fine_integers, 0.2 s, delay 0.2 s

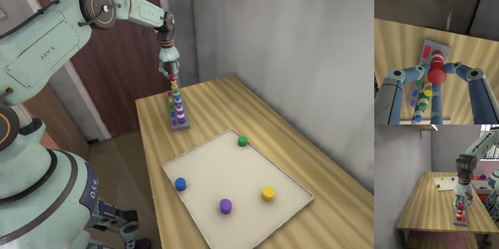R 478 479 121, -1 1 -100, 94 -35 -1, 27, tips 0 -21 146, 19 11 146, -18 10 147. Base. Camera 328 -394 551, 16 74 -66, 95 -30 -11
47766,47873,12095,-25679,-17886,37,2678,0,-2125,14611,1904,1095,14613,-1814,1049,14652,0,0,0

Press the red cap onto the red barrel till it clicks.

47779,47751,11606,-25683,-17884,38,1195,0,-972,14095,384,247,13847,-238,146,13831,6,8,0
